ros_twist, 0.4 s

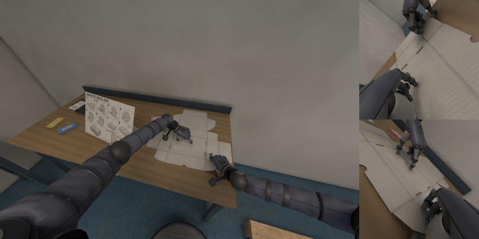R 464 -152 808, 22 7 -97, 92 31 23, 30, tips 16 16 107, 16 77 107, 6 44 74, -10 40 66, -22 39 60. L 617 26 816, 18 -1 -98, 13 99 2, 49, tips 14 -5 125, 14 -95 125, 6 -44 72, -9 -41 64, -21 -39 58. Base. Head 6 43. Camera 126 8 1481, 73 7 -68, 10 -100 0

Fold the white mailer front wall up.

right_twist: {linear: {x: 0.020, y: 0.086, z: 0.000}, angular: {x: 0.00, y: 0.01, z: -0.34}}
right_gripper: {position: 0.029}
right_thumb: {thumb_x: 0.000, thumb_y: 0.000, thumb_z: 0.000}
right_index: {index_x: 0.000, index_y: 0.000, index_z: 0.000}
right_middle: {middle_x: 0.000, middle_y: 0.000, middle_z: 0.000}
right_ring: {ring_x: 0.000, ring_y: 0.000, ring_z: 0.000}
right_little: {little_x: 0.000, little_y: 0.000, little_z: 0.000}
left_twist: {linear: {x: 0.000, y: 0.000, z: 0.000}, angular: {x: 0.00, y: 0.00, z: 0.00}}
left_gripper: {position: 0.051}
left_thumb: {thumb_x: -0.002, thumb_y: 0.003, thumb_z: 0.000}
left_index: {index_x: 0.000, index_y: 0.000, index_z: 0.000}
left_middle: {middle_x: 0.000, middle_y: 0.000, middle_z: 0.000}
left_ring: {ring_x: 0.000, ring_y: 0.000, ring_z: 0.000}
left_little: {little_x: -0.001, little_y: 0.001, little_z: 0.003}
cmd_vel: {linear: {x: 0.000, y: 0.000}, angular: {z: 0.000}}
head: {pan: 0.00, tilt: 0.00}
